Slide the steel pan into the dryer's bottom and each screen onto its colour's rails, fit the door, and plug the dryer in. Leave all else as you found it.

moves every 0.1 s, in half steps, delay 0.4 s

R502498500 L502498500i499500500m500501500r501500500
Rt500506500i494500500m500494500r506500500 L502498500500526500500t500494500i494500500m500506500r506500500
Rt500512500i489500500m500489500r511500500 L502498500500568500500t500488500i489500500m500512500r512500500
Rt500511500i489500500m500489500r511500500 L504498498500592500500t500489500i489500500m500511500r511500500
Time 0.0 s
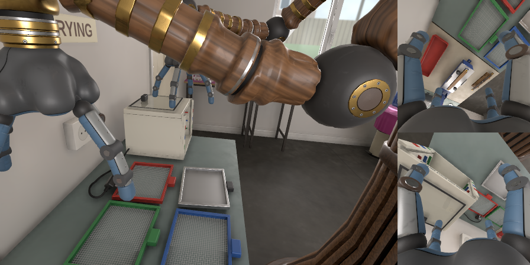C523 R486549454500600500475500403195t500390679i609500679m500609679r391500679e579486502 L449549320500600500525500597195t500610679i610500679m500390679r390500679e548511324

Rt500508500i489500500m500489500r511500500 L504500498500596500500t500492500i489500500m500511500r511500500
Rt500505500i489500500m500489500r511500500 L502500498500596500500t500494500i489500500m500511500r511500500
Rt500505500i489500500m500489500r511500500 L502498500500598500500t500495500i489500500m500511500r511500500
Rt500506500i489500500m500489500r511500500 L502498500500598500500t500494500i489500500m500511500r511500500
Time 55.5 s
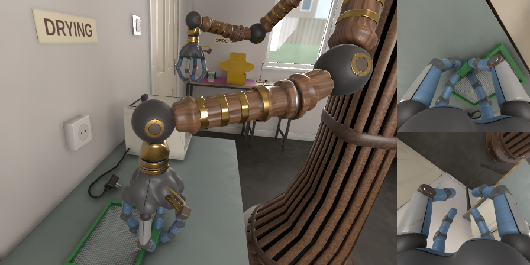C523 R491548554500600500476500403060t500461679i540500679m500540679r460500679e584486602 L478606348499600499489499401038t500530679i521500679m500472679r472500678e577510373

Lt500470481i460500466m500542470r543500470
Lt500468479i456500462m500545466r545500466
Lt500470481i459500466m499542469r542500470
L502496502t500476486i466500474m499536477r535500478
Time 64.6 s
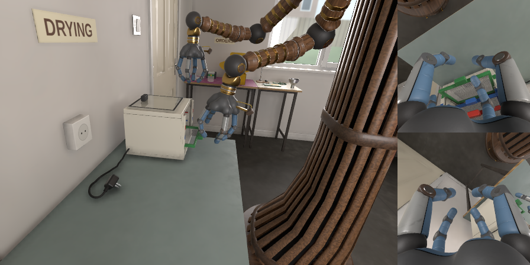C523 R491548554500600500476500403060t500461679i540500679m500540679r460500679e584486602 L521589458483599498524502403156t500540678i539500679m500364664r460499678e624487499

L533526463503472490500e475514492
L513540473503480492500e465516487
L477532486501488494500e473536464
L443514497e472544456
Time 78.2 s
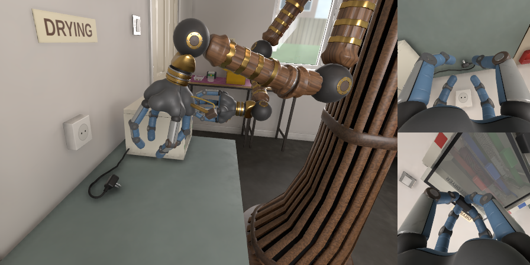C523 R495563472401500511489499401037t500473678i515500678m500529677r485500678e581508551 L473566386470595503544517412060t500540679i540500679m500460678r461500679e593522408

hold
hold
hold
Rt500517491i474500483m499474486r525500483 L498504504500494496500t500506500i506500500m500494500r494500500
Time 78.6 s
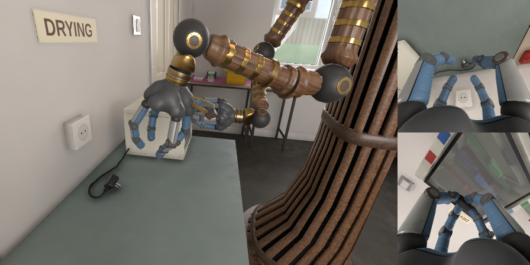C523 R495569472401500511489499401037t500473678i515500678m500529677r485500678e583510548 L473566386470595503544517412060t500540679i540500679m500460678r461500679e593522408

Rt500499500i499500500m500499500r501500500 L495514507499486490500t500508500i508500500m500492500r492500500e481494468
R502500502i501500500m500501500r499500500 L491522509498482484500
Rt500499500i501500500m500501500r499500500 L489526509498478482500r496500500
Rt500499499i501500499m500501499r499500499 L487528509498476482500
R506498501t500498499i502500499m500502499r499500499 L487528511498476480500
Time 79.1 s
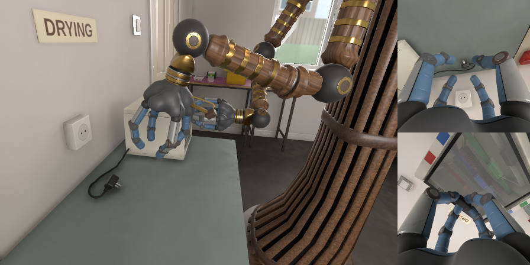C523 R495570472401500511489500401037t500472678i515500678m500529678r485500678e583510548 L473567387471596503546516412063t500541679i541500679m500459679r459500679e592522406

R528498499t500491500i514500499m500509500r487500499 L487528509498476480500
R550494499500500498500t500487501i522500500m500514501r475500499 L489528509498476480500
R561474512499500490500t500491501i519500501m500510501r480500500e492490543 L489526509498476480500
R561452530498500482500t500498501m500504501r489500501e479476572 L489524509500478482500
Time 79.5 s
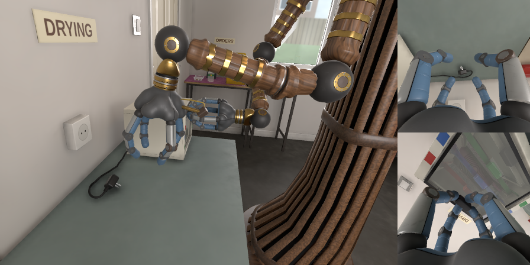C523 R495570472401500511489499401042t500470678i517500679m500531678r482500679e583510548 L470573388485599498561508421076t500548679i547500679m500453679r453500679e584519396

R552440545498500476500t500502500m500498500e482470588 L489524509500478484500
R545432552498502474500m500496500e485466592 L489522509498480484500
R541426554497502472500 L493520507499484486500
R541424556497502470500t500501500 L494514505499486490500
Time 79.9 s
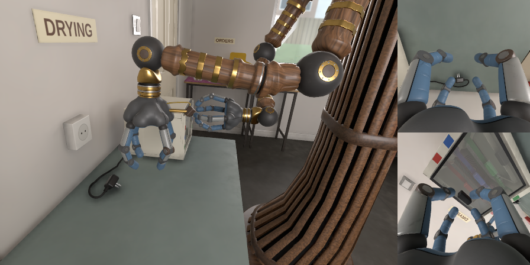C523 R505568472401504511489499401066t500458678i536500678m500543678r463500678e583510553 L467580390502600494575495435076t500548679i547500679m500452679r452500679e571513388

R539432551498502474500 L498508504499490494500
R532446539498500480500
R519464526499500488500
hold
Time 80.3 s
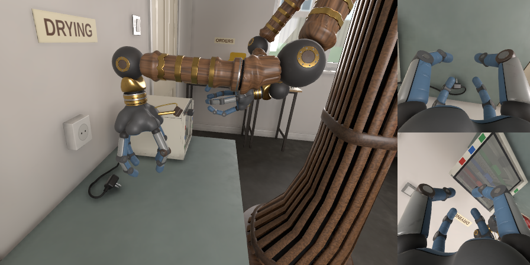C523 R515554483404525510489500401061t500460679i540500679m500540679r460500678e580502573 L465586391515599495583484447076t500548679i547500679m500452679r452500679e558508386

R502496502502502500500
hold
hold
hold
